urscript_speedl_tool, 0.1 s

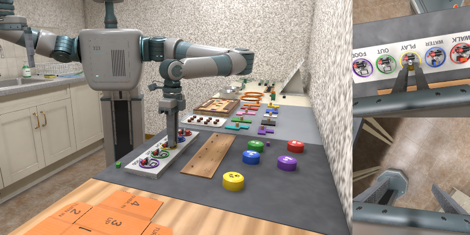R -601 71 975, 0 100 0, -100 0 0, 128. L -13 345 896, 1 100 0, 39 0 92, 19. Base. Camera 387, 0 27 96, 100 0 0

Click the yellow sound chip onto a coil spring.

speedl(in_tool([0.000, 0.000, 0.000, 0.00, 0.00, 0.00]), a=5) # right
rq_move(0) # right
speedl(in_tool([0.002, 0.001, 0.033, 0.00, 0.00, 0.00]), a=5) # left
rq_move(255) # left
set_base([0.000, 0.000, 0.00])
